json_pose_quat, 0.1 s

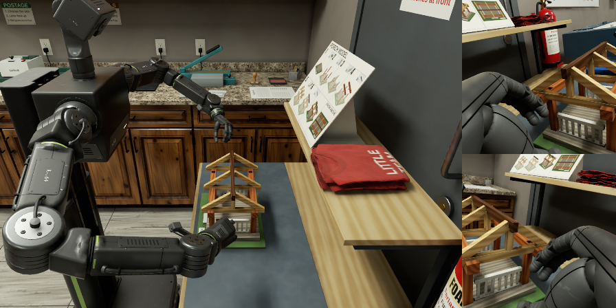R 445 -281 207, -15 63 -76, 76 56 32, 30, tips 12 18 104, 19 61 105, 5 60 105, -8 34 56, -18 33 51. L 442 256 207, -13 -64 -76, -77 55 -32, 33, tips 13 -17 104, 20 -63 105, 5 -62 105, -8 -34 55, -18 -33 50. Base. Camera 481 -918 812, 0 87 -50, 100 0 0
{"right": {"position": [0.445, -0.281, 0.207], "rotation": [0.208, -0.378, -0.859, -0.276], "gripper": 0.030, "thumb": [0.012, 0.018, 0.104], "index": [0.019, 0.061, 0.105], "middle": [0.005, 0.060, 0.105], "ring": [-0.008, 0.034, 0.056], "little": [-0.018, 0.033, 0.051]}, "left": {"position": [0.442, 0.256, 0.207], "rotation": [0.204, 0.384, -0.856, 0.280], "gripper": 0.033, "thumb": [0.013, -0.017, 0.104], "index": [0.020, -0.063, 0.105], "middle": [0.005, -0.062, 0.105], "ring": [-0.008, -0.034, 0.055], "little": [-0.018, -0.033, 0.050]}, "base": [0.000, 0.000, 0.000]}

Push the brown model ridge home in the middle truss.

{"done": true}
